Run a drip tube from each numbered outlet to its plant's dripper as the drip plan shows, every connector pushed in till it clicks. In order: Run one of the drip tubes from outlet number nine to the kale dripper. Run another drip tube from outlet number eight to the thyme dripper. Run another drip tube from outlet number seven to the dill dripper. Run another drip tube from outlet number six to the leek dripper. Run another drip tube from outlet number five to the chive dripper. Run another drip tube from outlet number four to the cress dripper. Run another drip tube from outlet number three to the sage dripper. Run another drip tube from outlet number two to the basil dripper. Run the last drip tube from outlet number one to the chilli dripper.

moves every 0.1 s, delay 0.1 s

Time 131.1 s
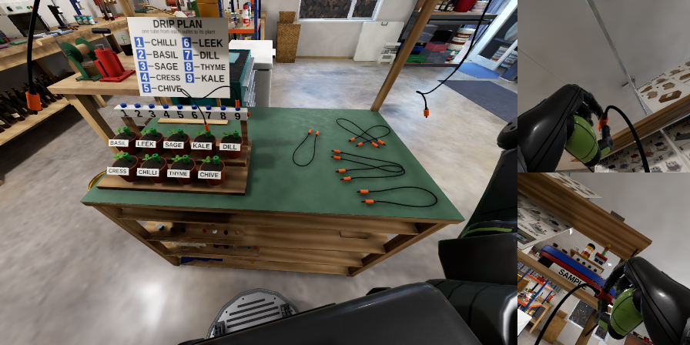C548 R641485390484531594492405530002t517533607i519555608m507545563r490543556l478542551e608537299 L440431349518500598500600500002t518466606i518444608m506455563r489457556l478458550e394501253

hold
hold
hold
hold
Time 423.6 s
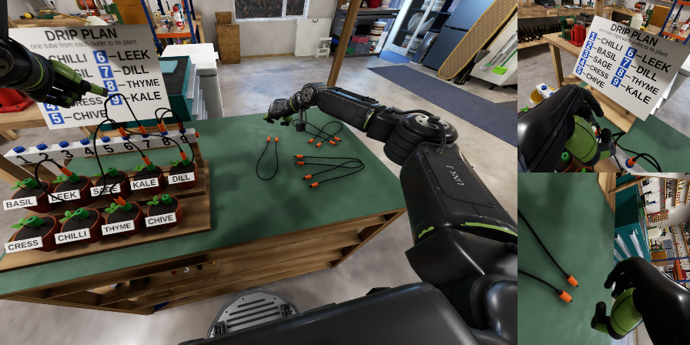C548 R522605410509586551403497522013t518527606i517567607m506543574r490541566l479539559e581556319 L409544349527572564592500462011t517471606i517435607m506456574r490460566l478461560e374536253

R500528500
R500508499
hold
hold
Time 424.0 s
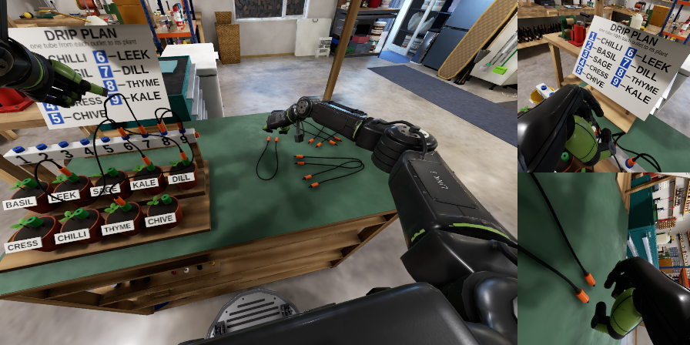C548 R522615411510585552402500518013t518527606i517567607m506543574r490541566l479539559e578563319 L409544349527572564592500462011t517471606i517435607m506456574r490460566l478461560e374536253

hold
hold
R501499500
R502498500
hold
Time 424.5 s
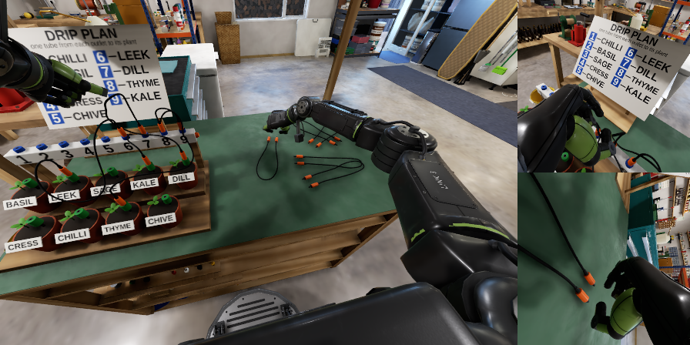C548 R522615411510585552402500518013t518527606i517567607m506543574r490541566l479539559e578563319 L409544349527572564592500462011t517471606i517435607m506456574r490460566l478461560e374536253

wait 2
R501500498
R501502498
R502504497
R502504497
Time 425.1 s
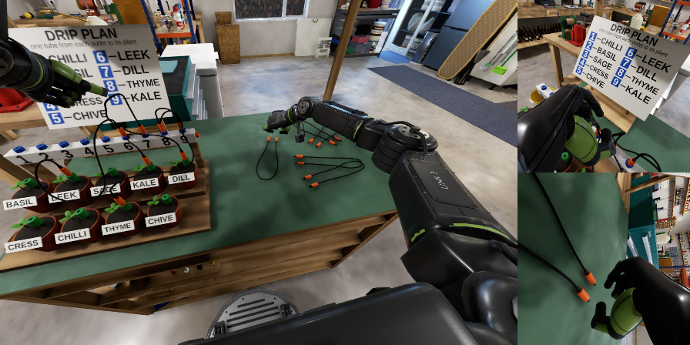C548 R522616411510585552402500518013t518527606i517567607m506543574r490541566l479539559e578563319 L409544349527572564592500462011t517471606i517435607m506456574r490460566l478461560e374536253

R502504497
R501504497
R502504497
R502504498
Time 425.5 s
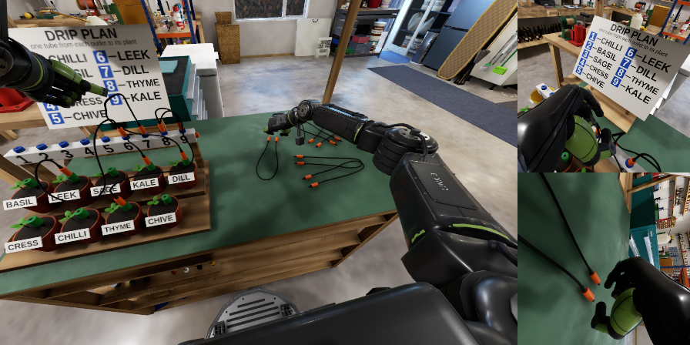C548 R523617410510585552402500518013t518527606i517567607m506543574r490541566l479539559e579564319 L409544349527572564592500462011t517471606i517435607m506456574r490460566l478461560e374536253

R502504498
R501504497501500500500
R502504497e501498501
R502504498e500499500
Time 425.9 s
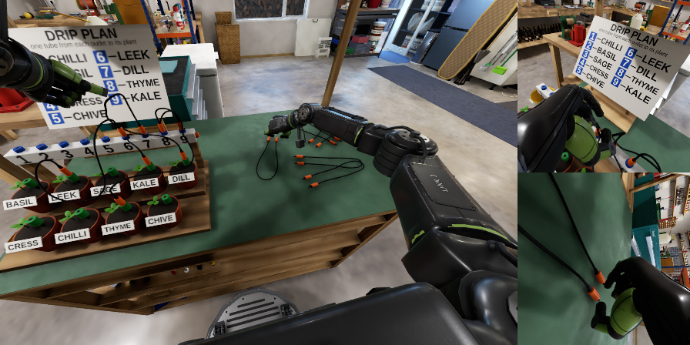C548 R523620410510585552402500518013t518527606i517567607m506543574r490541566l479539559e580565318 L409544349527572564592500462011t517471606i517435607m506456574r490460566l478461560e374536253

R502503498
R502504498
R502504498
R503503499
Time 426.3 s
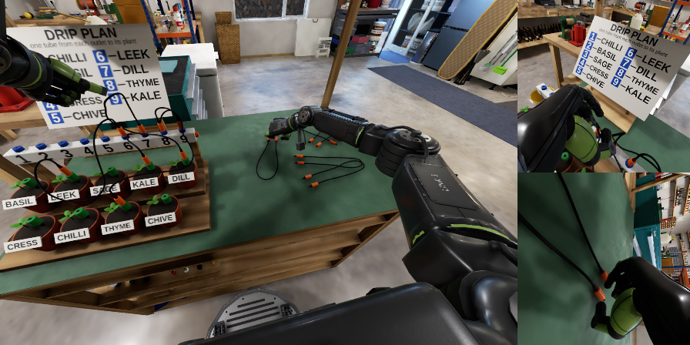C548 R524622409510584553402500518013t518527606i517567607m506543574r490541566l479539559e580565318 L409543349527572564592500462011t517471606i517435607m506456574r490460566l478461560e374536253

R504502498
R505501498
R505501498
R505501498
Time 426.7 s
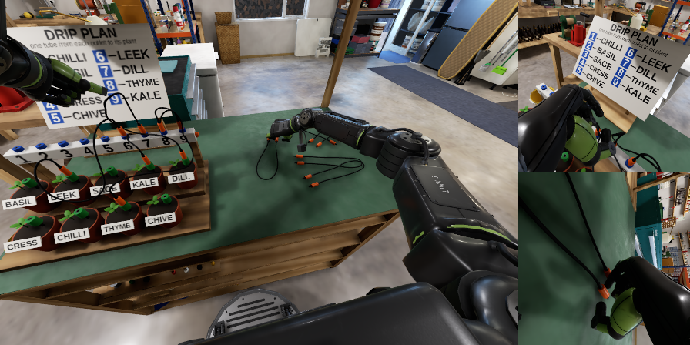C548 R526623409510584553402500518013t518527606i517567607m506543574r490541566l479539559e581566318 L409543349527572564592500462011t517471606i517435607m506456574r490460566l478461560e374536253

R504501498
hold
R501501499
R501501499
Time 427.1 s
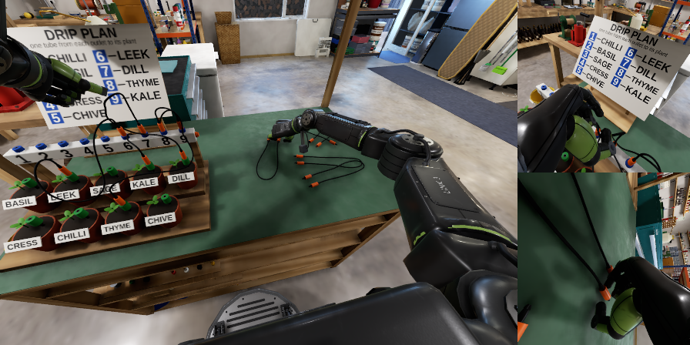C548 R527624409510584553402500518013t518527606i517567607m506543574r490541566l479539559e582566317 L409543349527572564592500462011t517471606i517435607m506456574r490460566l478461560e374536253

R500501499
R500501499
R500502498t500499500
R500503498
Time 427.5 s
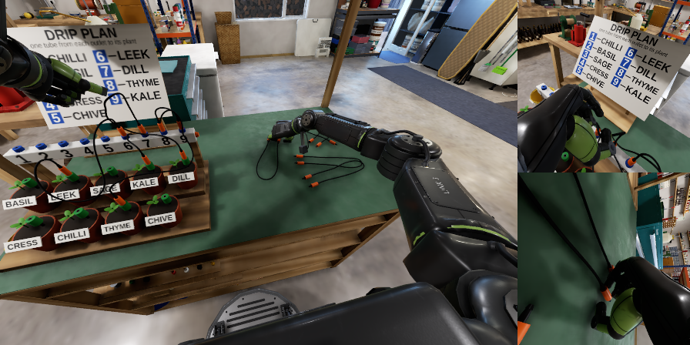C548 R527625409510584553402500518013t517527606i517567607m506543574r490541566l479539559e582567317 L409543349527572564592500462011t517471606i517435607m506456574r490460566l478461560e374536253

R500499499i500500501
hold
hold
R501499499
